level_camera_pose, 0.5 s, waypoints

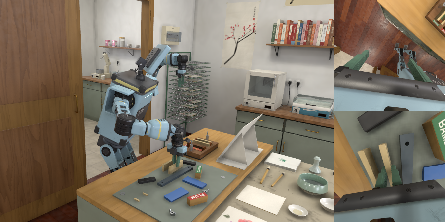R 84 696 1393, 0 100 1, 80 0 -60, 13. L 134 341 2154, 0 100 0, -25 0 -97, 110. Base. Camera 742, 1 26 97, 100 -4 0
R521674598500600501580500440013 L533585789500600500475500403110 B500500500

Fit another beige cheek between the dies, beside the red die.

R521667598500600501580500440008
